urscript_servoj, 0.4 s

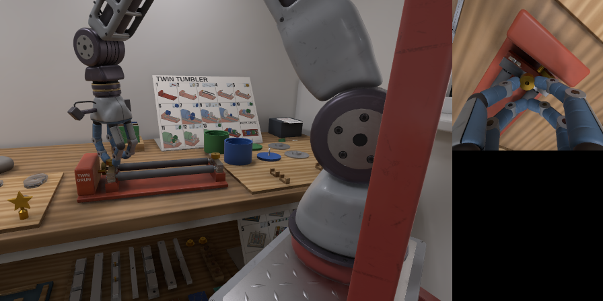R joints -12 28 108 -6 45 11, 806 93 79, 0 -7 -100, 100 10 0, 18, tips 18 -17 146, 18 17 146, -18 5 141, -18 -6 142. Torso joints 382. Base. Camera 205 420 290, 60 -75 -28, -78 -63 3
servoj([-0.2126, 0.4809, 1.8820, -0.0981, 0.7920, 0.1858])
rq_move(219)
set_thumb([0.018, -0.017, 0.146])
set_index([0.018, 0.017, 0.146])
set_middle([-0.018, 0.005, 0.141])
set_ring([-0.018, -0.006, 0.142])
set_torso([0.382])
set_base([0.000, 0.000, 0.0000])

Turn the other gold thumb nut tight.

servoj([-0.2120, 0.4793, 1.8842, -0.0616, 0.8335, 0.8773])
rq_move(250)
set_thumb([0.018, 0.000, 0.139])
set_index([0.018, -0.007, 0.136])
set_middle([-0.018, -0.006, 0.136])
set_ring([-0.018, 0.007, 0.137])
